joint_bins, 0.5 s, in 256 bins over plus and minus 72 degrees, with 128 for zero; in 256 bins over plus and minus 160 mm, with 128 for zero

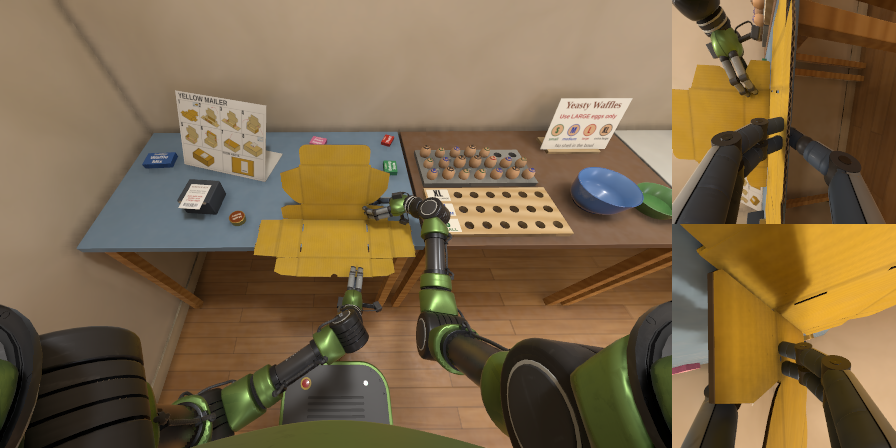R joints 9 15 85 49 -57 -155, 651 -114 876, 14 89 -44, -95 24 18, 0, tips 0 -12 146, 12 2 145, -12 2 143. L joints -59 -13 109 -29 -71 53, 433 -68 830, 96 -17 -21, -21 4 -98, 0, tips 0 8 144, 12 -6 145, -12 -6 146. Torso joints 580. Base. Camera 104 -1 1574, 57 0 -82, 0 -100 0

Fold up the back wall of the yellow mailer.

128 128 128 129 128 127 0 128 128 128 128 128 128 128 128 128 128 128 128 128 128 128 0 128 128 128 128 127 129 128 128 128 128 128 128 128
